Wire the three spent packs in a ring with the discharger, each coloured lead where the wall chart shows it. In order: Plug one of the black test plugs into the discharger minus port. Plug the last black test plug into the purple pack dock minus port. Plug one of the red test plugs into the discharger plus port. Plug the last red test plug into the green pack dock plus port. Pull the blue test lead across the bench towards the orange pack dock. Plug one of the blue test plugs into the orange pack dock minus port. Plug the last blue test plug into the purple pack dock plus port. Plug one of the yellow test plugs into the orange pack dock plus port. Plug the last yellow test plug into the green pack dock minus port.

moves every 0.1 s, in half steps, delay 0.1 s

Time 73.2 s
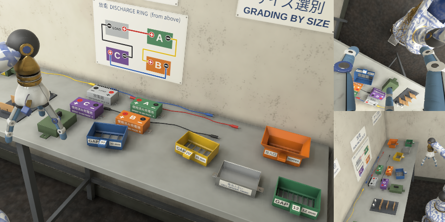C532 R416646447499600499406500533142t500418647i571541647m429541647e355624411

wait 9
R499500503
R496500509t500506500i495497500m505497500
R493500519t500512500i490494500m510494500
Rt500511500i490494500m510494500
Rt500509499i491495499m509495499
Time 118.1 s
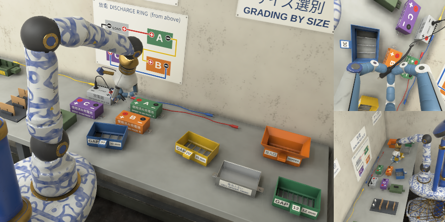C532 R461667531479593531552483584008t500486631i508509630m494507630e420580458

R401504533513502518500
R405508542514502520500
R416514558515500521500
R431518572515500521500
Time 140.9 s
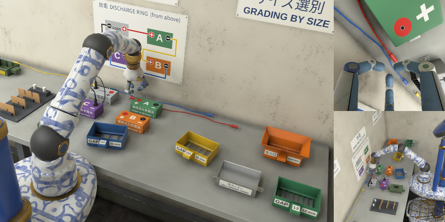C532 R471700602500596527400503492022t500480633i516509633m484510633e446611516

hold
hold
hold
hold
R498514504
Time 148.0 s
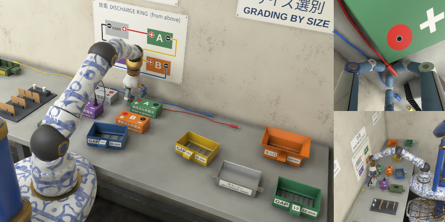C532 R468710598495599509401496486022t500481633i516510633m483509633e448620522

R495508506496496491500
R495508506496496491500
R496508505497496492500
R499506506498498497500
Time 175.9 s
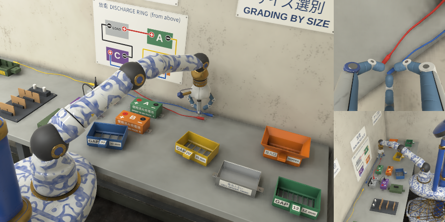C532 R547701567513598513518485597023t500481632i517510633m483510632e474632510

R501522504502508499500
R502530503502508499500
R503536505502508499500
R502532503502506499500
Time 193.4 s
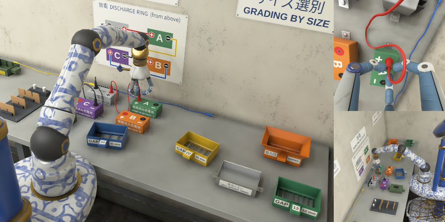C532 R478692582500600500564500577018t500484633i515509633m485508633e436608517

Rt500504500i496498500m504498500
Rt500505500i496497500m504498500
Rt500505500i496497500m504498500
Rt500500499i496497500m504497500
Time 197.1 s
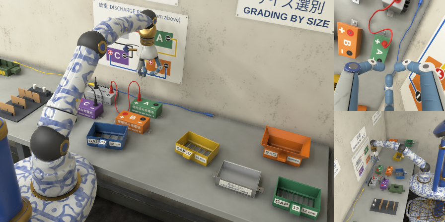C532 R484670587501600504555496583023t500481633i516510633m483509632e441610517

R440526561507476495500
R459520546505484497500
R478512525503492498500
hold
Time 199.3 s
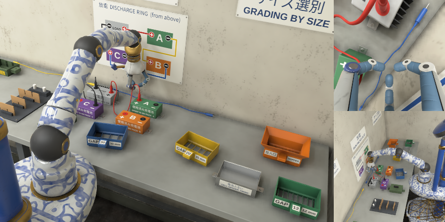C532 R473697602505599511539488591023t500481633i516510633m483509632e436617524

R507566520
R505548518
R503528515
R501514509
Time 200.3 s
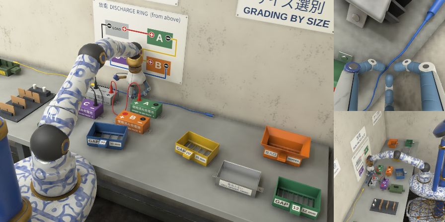C532 R474710605505599511539488591023t500481633i516510633m483509632e438625529

R502512506
R501510504
R501508504
R501508504
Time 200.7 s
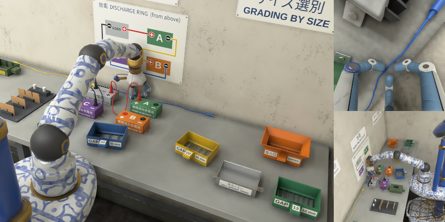C532 R474711605505599511539488591023t500481633i516510633m483509632e438626529

R501508504
R499504506
R499502506
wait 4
R501506504t500502500i498499500m502499500
Rt500505500i496497500m504498500
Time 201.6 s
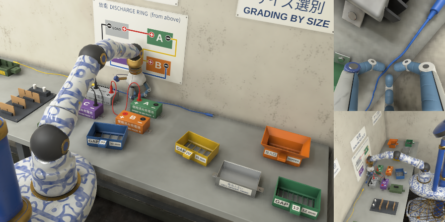C532 R474711605505599511539488591022t500481633i516510633m483509632e438626529

R501506504500498500500t500505500i496497500m504498500
Rt500504500i496497500m504498500
Rt500504500i496497500m504498500
Rt500504500i495497500m504498500
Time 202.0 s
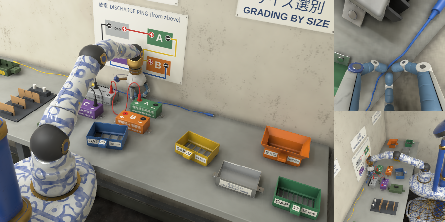C532 R474712605505599511538488592012t500487632i512507633m488507632e438626529

Rt500504500i495498500m504498500
Rt500504500i495498499m504498500
Rt500504500i495497499m504497500
Rt500505500i495497499m504497500
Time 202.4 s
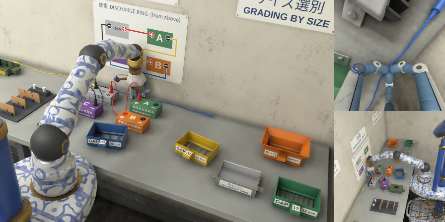C532 R474712605505599512538488592003t500491633i508505633m491505633e438627529

Rt500501500i499499499m505497500
Rt500502499i497498498m502499498
Rt500504497i494496495m505497495
Rt500506496i492495494m507496494
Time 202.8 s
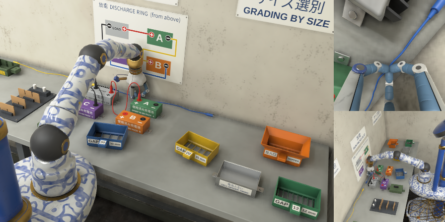C532 R474711605505599512538487592002t500492634i508505634m492504634e438626529

Rm507496495
hold
hold
R501490502t500507496i491494493m509495494
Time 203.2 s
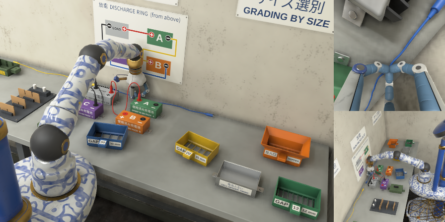C532 R474711605505599512538487592001t500493633i508505634m492505634e438626529

R500472497500502500500t500507495i490494492m509495493
R501454492
R504444488
R505452489497500500500
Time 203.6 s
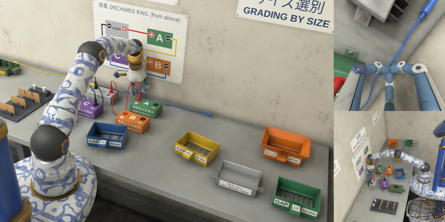C532 R475705604505599512539487591001t500493633i507505634m492504634e438623527

R503466493
R500484500
hold
hold
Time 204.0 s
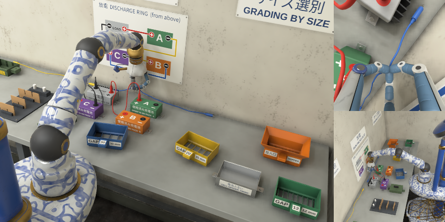C532 R475697601505599511539488591000t500493633i507505634m492504634e437618525

hold
hold
Rm509495493
hold
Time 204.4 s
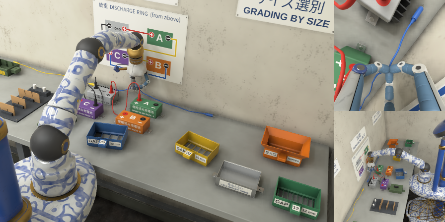C532 R475697602505599511539488591000t500493633i507505634m493504633e437618525

hold
hold
hold
hold
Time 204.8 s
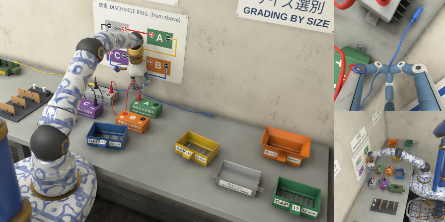C532 R475697602505599511539488591000t500493634i507505633m493504633e437618525

R501482502
R503460500
R506438498
R514426492500498500500
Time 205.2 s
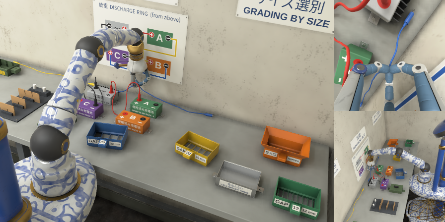C532 R476691601505599511539488591000t500493634i507505633m493504633e437617524

R534430479500492500500
R554440465499488498500
R568452455499484498500
R572460450497482500500
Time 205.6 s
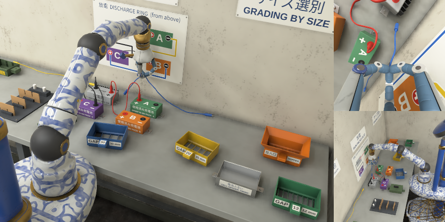C532 R483677596505599512534487593000t500493634i507505633m493504633e441612519

R573464444496480498500
R571468441498478497500
R562470432495472496500
R554474423493464497500
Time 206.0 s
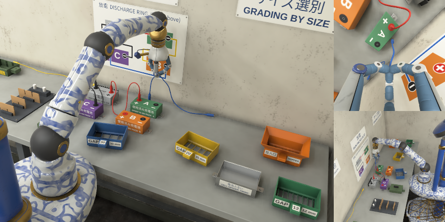C532 R501667582504599512516488598000t500493634i507505633m493504633e448608512

R537480416491454497500
R525486410489450498500
R511492412489448498500
R504496414490448500500
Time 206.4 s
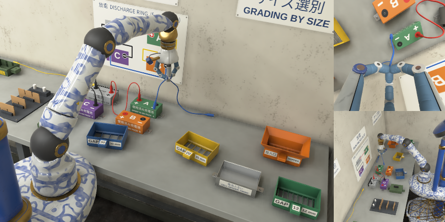C532 R508663562503600507482493598000t500493634i507505633m493504633e450601501

R497498412490448500500
R493502410491448501500
R485508405491446501500
R479510403493448500500
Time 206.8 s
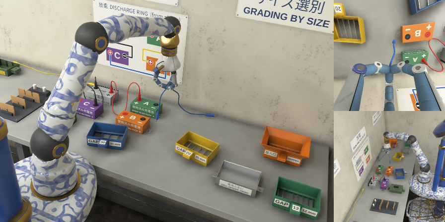C532 R508662542501600503445498584000t500493634i507505633m493504633e447592488

R469514402494450502500
R464518403496452501500
R461520405497454500500
R460524408497456500500
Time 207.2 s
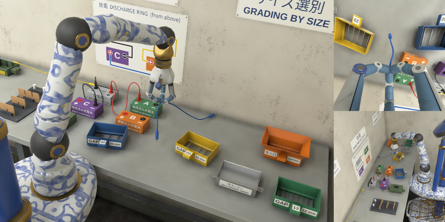C532 R503665523500600501421500561000t500493634i506505633m493504633e438585474

R463536416496458501500
R468550427497462502500
R480570458498472501500
R494584487497484500500
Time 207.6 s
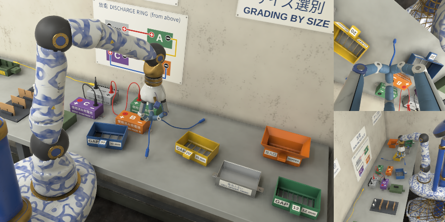C532 R495672503500600501406500534000t500493634i506505633m493504633e428581464

R500586507497492500500
R501578516
R502572520
R504572524500500500500
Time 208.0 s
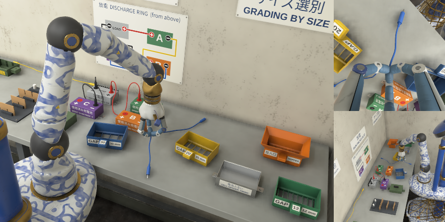C532 R495691503500600500403500526000t500493634i506505633m493504633e434583468

R506570525
R504568524
R503554518
R502538513
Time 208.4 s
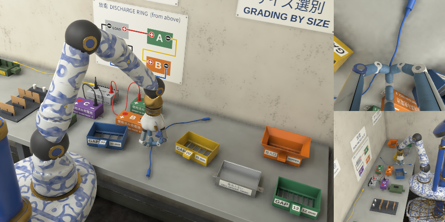C532 R496704507499600500403500526000t500493634i506505633m493504633e444587476

R501522509
hold
R498502504
hold
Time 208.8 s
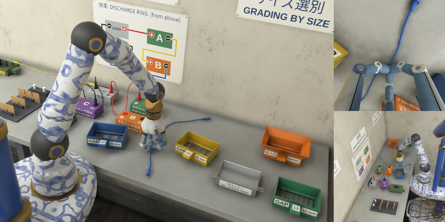C532 R496709508500600500403500526000t500493634i506505633m493504633e447588479

hold
hold
hold
hold
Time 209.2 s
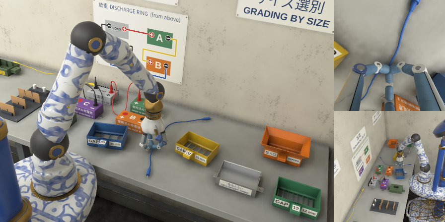C532 R496709508500600500403500526000t500493634i506505633m493504633e447588479

R498502501
hold
R497502502
hold
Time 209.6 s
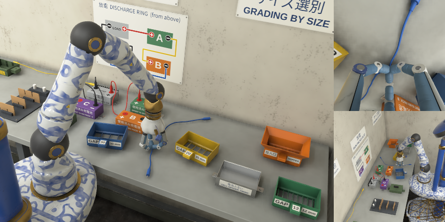C532 R496709508500600500403500526000t500493634i506505633m493504633e447588478

hold
hold
hold
hold
hold
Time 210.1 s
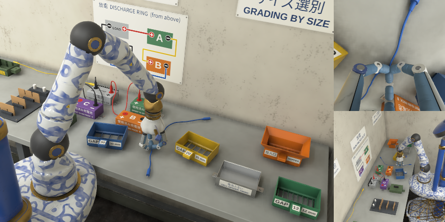C532 R496709508500600500403500526000t500493634i506505633m493504633e446588478

Rt500505496i493495495m507497495
Rt500497497i501500497m499501497
Rt500489499i509504499m492505499
Rt500488499i511506500m490507500
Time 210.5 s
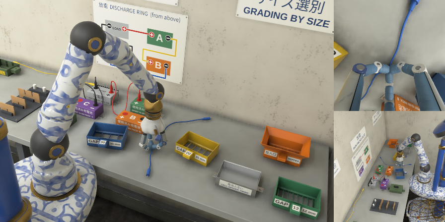C532 R496709508500600500403500526000t500492634i506505633m493504633e447588478

Rt500490501
Rt500496500m495503501
hold
hold
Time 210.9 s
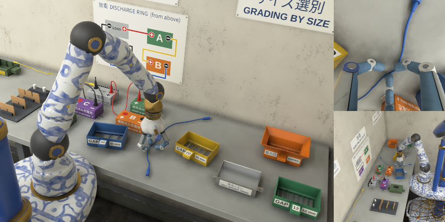C532 R496709508500600500403500526023t500480633i516510633m484510632e447588478

hold
Rt500501500i499499500
R500486503m501499500
R500460503t500501500
R498442497500514500500
